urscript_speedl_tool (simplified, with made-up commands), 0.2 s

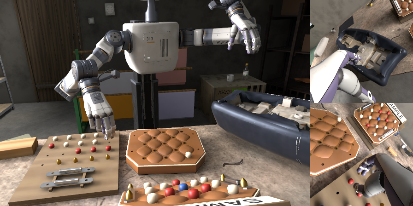R -169 351 642, 0 100 0, 53 0 -85, 28, tips 15 25 124, 24 68 126, 7 68 125, -10 40 66, -22 39 60. L 344 126 912, 0 100 0, -38 0 92, 96, tips 15 12 123, 21 -106 124, 4 -106 125, -13 -107 122, -28 -104 102. Base. Camera 436, -1 36 93, 100 2 0

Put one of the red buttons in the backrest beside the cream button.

right: speedl(in_tool([0.004, 0.002, 0.119, 0.00, 0.00, 0.00]), a=5)
right: rq_move(182)
right: set_thumb([0.000, 0.000, 0.000])
right: set_index([0.000, 0.000, 0.000])
right: set_middle([0.000, 0.000, 0.000])
right: set_ring([0.000, 0.000, 0.000])
right: set_little([0.000, 0.000, 0.000])
left: speedl(in_tool([0.000, 0.000, 0.000, 0.00, 0.00, 0.00]), a=5)
left: rq_move(0)
left: set_thumb([0.000, 0.000, 0.000])
left: set_index([0.000, 0.000, 0.000])
left: set_middle([0.000, 0.000, 0.000])
left: set_ring([0.000, 0.000, 0.000])
left: set_little([0.000, 0.000, 0.000])
set_base([0.000, 0.000, 0.00])
